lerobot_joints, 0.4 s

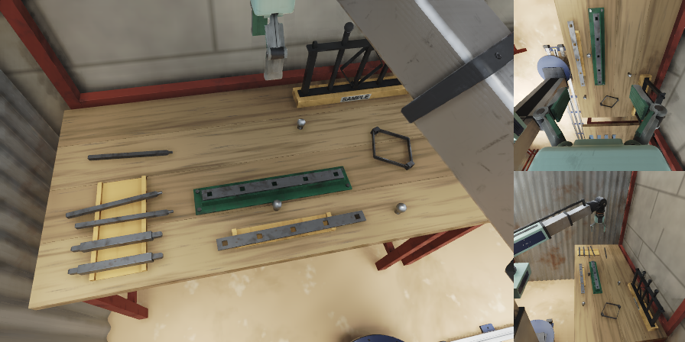R joints 64 109 144 144 0 -109 -64, 364 -636 455, 0 0 -100, 0 -100 0, 96. Torso joints 713. Base. Camera 461 -245 761, -12 -51 -85, -98 19 3
{"j1.pos": 63.7, "j2.pos": 108.7, "j3.pos": 144.3, "j4.pos": 144.3, "j5.pos": 0.0, "j6.pos": -108.7, "j7.pos": -63.8, "grip.pos": 100, "t1.pos": 713.1, "forward.pos": 0.0, "left.pos": 0.0, "turn_left.pos": 0.0}

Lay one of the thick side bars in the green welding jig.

{"j1.pos": 62.9, "j2.pos": 107.7, "j3.pos": 143.5, "j4.pos": 143.5, "j5.pos": 0.5, "j6.pos": -107.7, "j7.pos": -62.8, "grip.pos": 58, "t1.pos": 712.9, "forward.pos": 0.0, "left.pos": 0.0, "turn_left.pos": 0.0}
